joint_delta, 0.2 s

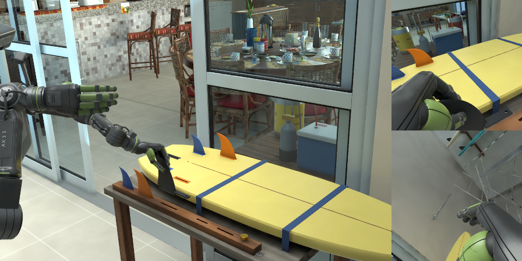R joints 37 59 23 142 48 -90 114, 410 -337 1354, 85 51 -13, 52 -85 10, 96, tips 15 -12 123, 21 106 124, 4 106 125, -13 107 122, -28 104 102. L joints 60 37 -82 104 10 -69 118, 578 105 921, 40 -36 -85, -84 -50 -19, 0, tips 15 -38 124, 21 -55 125, 4 -52 125, -13 -49 122, -28 -51 109. Torso joints 460. Base. Camera 501 -1487 1630, 12 94 -33, 99 -14 -5

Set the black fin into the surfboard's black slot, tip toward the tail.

R500500499501499500500500 L524567518526550532466499t501487496i499507497m500504498r501503499l500499500 B500500500
